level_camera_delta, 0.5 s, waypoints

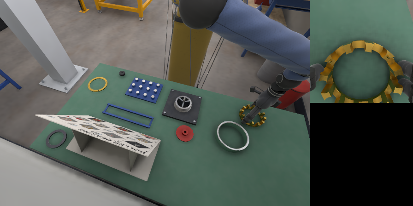R 519 679 393, 0 100 0, 73 0 68, 114, tips 0 -69 177, 15 65 178, -15 70 178. Base. Camera 707, 0 83 56, 100 0 0

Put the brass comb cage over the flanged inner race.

R450454509500499500485t500527500i500478500m500479501
